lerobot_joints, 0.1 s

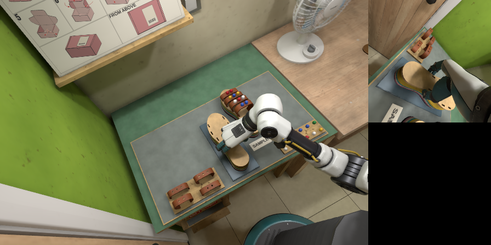R joints 14 15 112 39 -92 -45, 476 -233 94, 14 -10 -98, 58 81 0, 53, tips 15 20 124, 23 88 126, 6 88 125, -10 43 55, -22 42 50. Torso joints 451. Base. Camera 354 72 896, 36 -34 -87, -86 -48 -17
{"j1.pos": 13.8, "j2.pos": 15.4, "j3.pos": 111.5, "j4.pos": 38.6, "j5.pos": -91.5, "j6.pos": -44.5, "grip.pos": 55, "thumb_x.pos": 15.0, "thumb_y.pos": 20.2, "thumb_z.pos": 123.9, "index_x.pos": 23.4, "index_y.pos": 88.3, "index_z.pos": 126.0, "middle_x.pos": 6.2, "middle_y.pos": 88.5, "middle_z.pos": 125.1, "ring_x.pos": -10.1, "ring_y.pos": 42.8, "ring_z.pos": 55.4, "little_x.pos": -21.9, "little_y.pos": 42.1, "little_z.pos": 50.4, "t1.pos": 450.6, "forward.pos": 0.0, "left.pos": 0.0, "turn_left.pos": 0.0}

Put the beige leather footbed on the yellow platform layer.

{"j1.pos": 11.6, "j2.pos": 14.0, "j3.pos": 113.0, "j4.pos": 34.8, "j5.pos": -89.4, "j6.pos": -46.4, "grip.pos": 40, "thumb_x.pos": 14.7, "thumb_y.pos": 33.0, "thumb_z.pos": 122.0, "index_x.pos": 23.2, "index_y.pos": 84.6, "index_z.pos": 126.2, "middle_x.pos": 6.2, "middle_y.pos": 78.8, "middle_z.pos": 124.0, "ring_x.pos": -10.5, "ring_y.pos": 42.2, "ring_z.pos": 55.7, "little_x.pos": -21.5, "little_y.pos": 42.1, "little_z.pos": 50.3, "t1.pos": 450.6, "forward.pos": -0.1, "left.pos": -0.1, "turn_left.pos": 0.0}
